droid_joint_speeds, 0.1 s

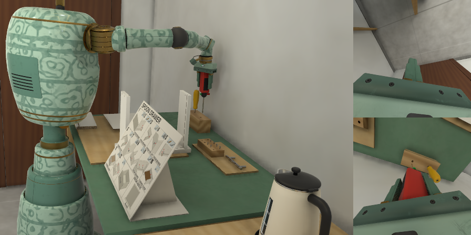R joints 102 47 -111 54 129 -91 40, 582 -457 241, 6 -2 -100, 13 99 -1, 55. L joints 53 45 -48 71 96 -103 68, 532 378 104, 5 -7 -100, -35 93 -8, 0. Torso joints 395. Base. Camera -1220 -1302 644, 84 46 -28, 50 -86 7

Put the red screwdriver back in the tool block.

[-0.07, -0.01, 0.00, 0.04, -0.06, 0.10, 0.02, 0.59, 0.00, 0.00, 0.00, -0.01, 0.00, 0.00, -0.01, 1.00, 0.000, 0.000, 0.000, 0.00]
